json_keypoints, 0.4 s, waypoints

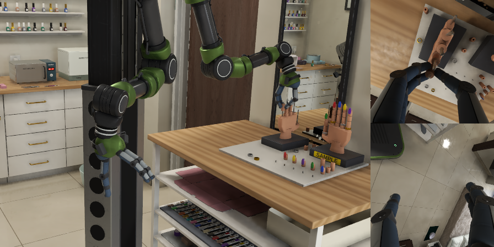R 142 -371 141, 50 0 -87, 87 0 50, 126, tips 0 -75 146, 12 74 147, -12 74 147. L 388 592 200, -12 2 -99, 96 -24 -12, 4, tips 0 11 144, 12 -11 146, -12 -11 146. Base. Camera 708 -1375 637, -36 89 -27, 92 38 4
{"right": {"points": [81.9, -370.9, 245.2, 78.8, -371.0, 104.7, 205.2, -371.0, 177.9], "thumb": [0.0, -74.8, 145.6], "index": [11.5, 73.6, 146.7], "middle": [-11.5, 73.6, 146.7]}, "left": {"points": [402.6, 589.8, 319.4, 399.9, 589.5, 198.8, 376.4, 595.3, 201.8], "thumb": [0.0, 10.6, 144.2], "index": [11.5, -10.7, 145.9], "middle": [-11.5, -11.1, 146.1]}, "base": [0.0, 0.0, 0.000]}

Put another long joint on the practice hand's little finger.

{"right": {"points": [81.8, -370.7, 245.3, 78.7, -370.8, 104.8, 205.2, -370.8, 178.0]}, "left": {"points": [401.9, 589.1, 293.8, 397.3, 589.7, 173.4, 378.0, 594.4, 175.9], "thumb": [0.0, -1.9, 138.8], "index": [11.5, 0.1, 140.9], "middle": [-11.5, 0.5, 141.7]}}
